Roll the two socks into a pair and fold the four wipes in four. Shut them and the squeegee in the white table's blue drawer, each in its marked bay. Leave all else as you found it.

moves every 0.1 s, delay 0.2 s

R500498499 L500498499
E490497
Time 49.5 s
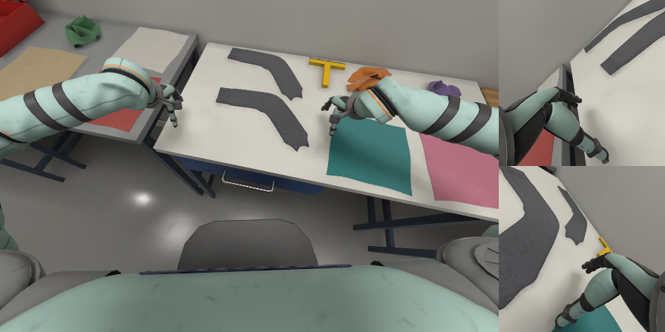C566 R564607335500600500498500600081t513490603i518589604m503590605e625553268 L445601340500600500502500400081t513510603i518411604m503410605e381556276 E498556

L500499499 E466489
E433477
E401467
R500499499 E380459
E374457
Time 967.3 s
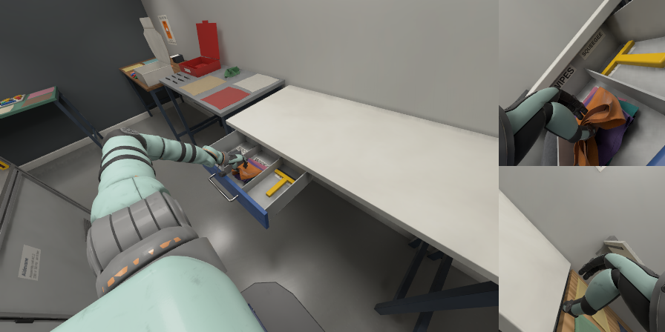C546 R624592260540585534564447555052t513507604i517571605m504571605e610552161 L471647386514598510420517443023t513478605i517443605m504443605e412557330 E550540

hold
hold
hold
Lt500503500i500497500m500497500
L499497498
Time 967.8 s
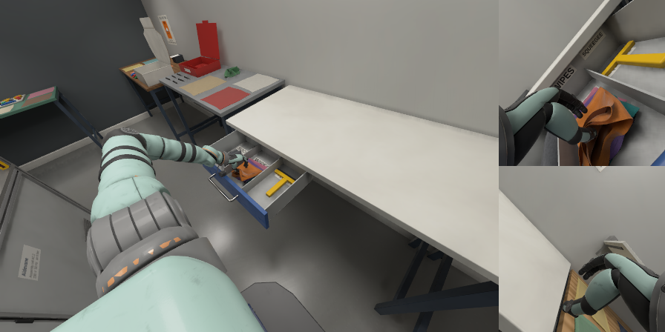C546 R624592260540585534564447555052t513507604i517571605m504571605e610552161 L471647386514598510420517443029t512481605i517440605m504440605e412556330 E550540

hold
hold
Lt500504500i500497500m500497500
hold
L500497499
hold
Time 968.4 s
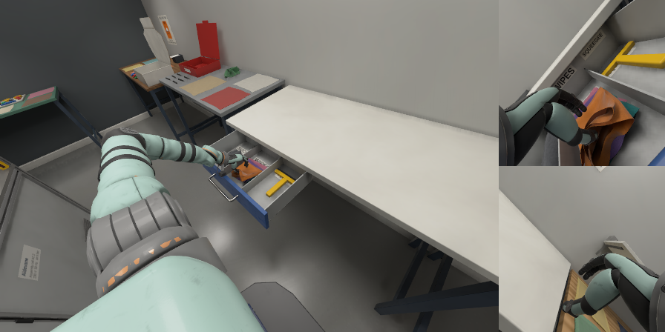C546 R624592260540585534564447555052t513507604i517571605m504571605e610552161 L471647386514598510420518443037t512485605i518435605m504436605e412556330 E550540

Lt501503500i500497500m500497500
L499498498
L499497498t500504500i500496500m500496500
L499497498t500504500i500496500m500496500
L499496498t500504500i500496500m500496500
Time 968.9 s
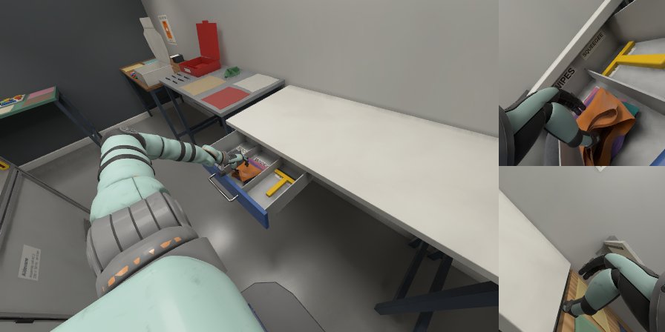C546 R624592260540585534564447555052t513507604i517571605m504571605e610552161 L471646386514598510420518443045t513489605i518432605m504432605e412556330 E550540

L499496498t500504500i500496500m500496500
L499496498t500504500i500496500m500496500
L499496498t500505500i500496500m500495500
L499496498t500505500i500496500m500496500
L499496498t500505500i500496500m500495500
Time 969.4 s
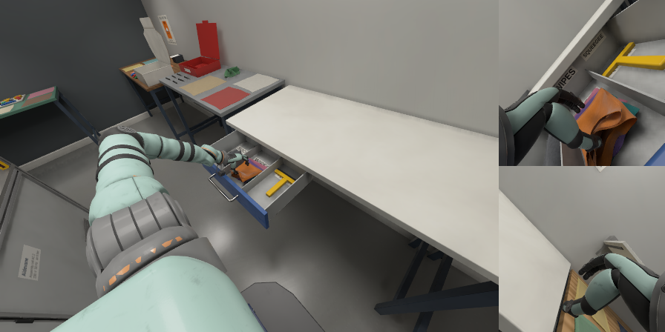C546 R624592260540585534564447555052t513507604i517571605m504571605e610552161 L471645386514598510420518443057t513495605i518426606m504426605e411555330 E550540

L499495498t500505500i500495500m500496500
L499494498t500505500i500495500m500495500
L499494499t500505500i500495500m500495500
L500493499t500503500
L500489498
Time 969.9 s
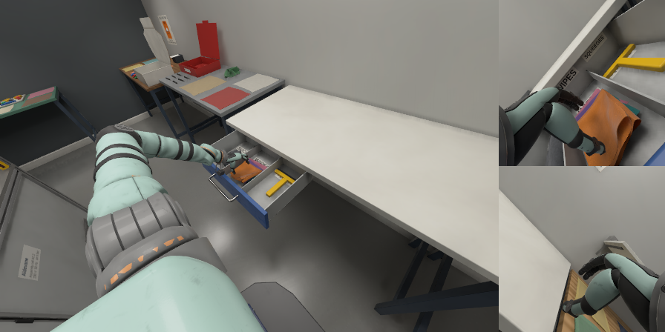C546 R624592260540585534564447555052t513507604i517571605m504571605e610552161 L470644386514598510420518443072t512503605i518418606m503419605e411553330 E550540

L500485498501500499500
L500480499
L500476499501500499500
L500474499501500498500
L500475499501500498500
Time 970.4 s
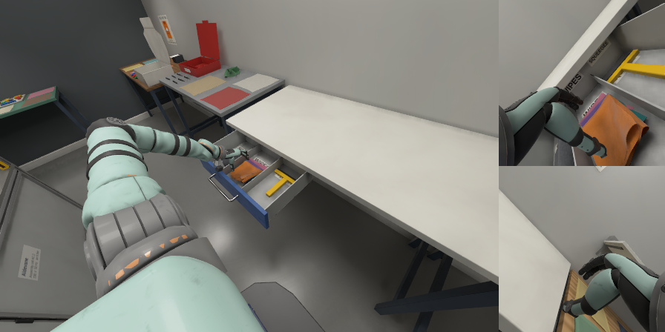C546 R624592260540585534564447555052t513507604i517571605m504571605e610552161 L471636386515598511420519443077t512505605i518416606m503416605e410548329 E550540

L501475499502500497500
L502475500503500496500
L501477500503500497500
L501482500502500498500
L501488499501500498500
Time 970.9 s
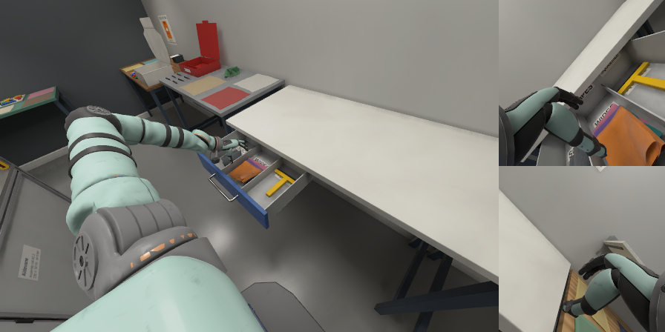C546 R624592260540585534564447555052t513507604i517571605m504571605e610552161 L471624387520597514421525443077t512505605i518416606m503416605e408540326 E550540

L500493499
L499497499
hold
hold
L496498495t500499500i500502500m500501500
L492497491501500499500t500496501
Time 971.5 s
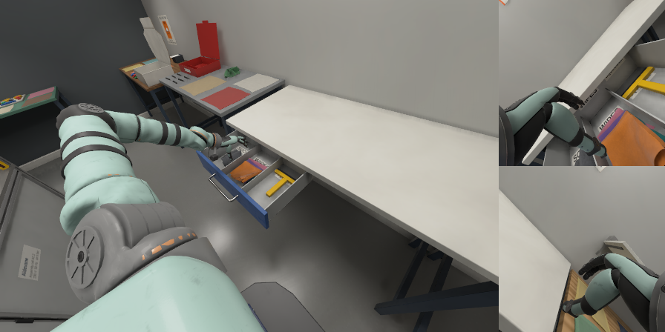C546 R624592260540585534564447555052t513507604i517571605m504571605e610552161 L472620387522596515422527444077t512505605i518416606m503416605e407537325 E550540

L488497487501499498500t500498500m500502500
L486496485m500501500
L485496484501499499500t500493501i500504501m500503500
L485496484502499498500t500498500i500504500m500504500
L485496485t500497500m500505500
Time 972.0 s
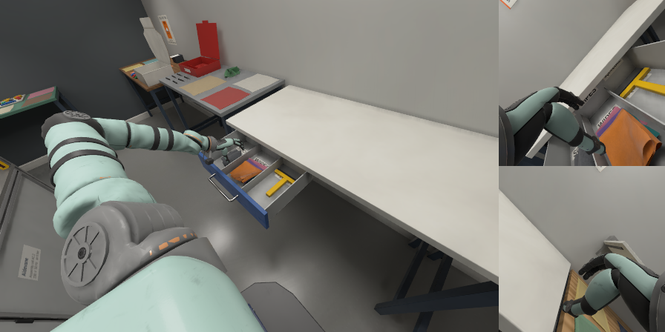C546 R624592260540585534564447555052t513507604i517571605m504571605e610552161 L467619382524596517423529443072t513503605i518418606m503418605e401538320 E550540

L485496485501500499500m500505500
L485496484501500499500t500499499i500502499m500505500
L485497484501499498500t500498500i500503500m500505500
L485497484501499498500t500497500i500504500m500505500e485507478
L485497485501499498500t500496500i500505500m500505500e486509478
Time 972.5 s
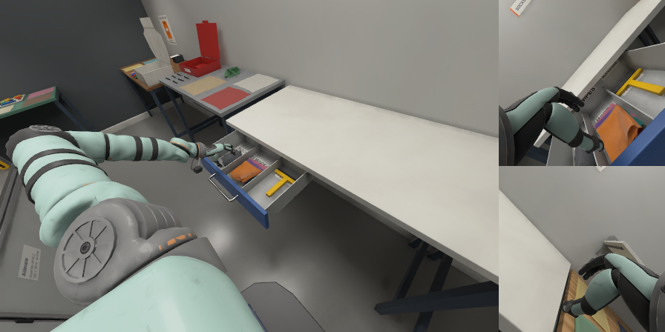C546 R624592260540585534564447555052t513507604i517571605m504571605e610552161 L459618374526595519424532443062t513498605i518423606m503424605e393539309 E550540

L488497488m500503500e490507482
L492498491t500497500i500504500e494505488
Lt500497500i500502500e497503494
Lt500498500i500502500m500501500
Lt500492500i500506500m500503500
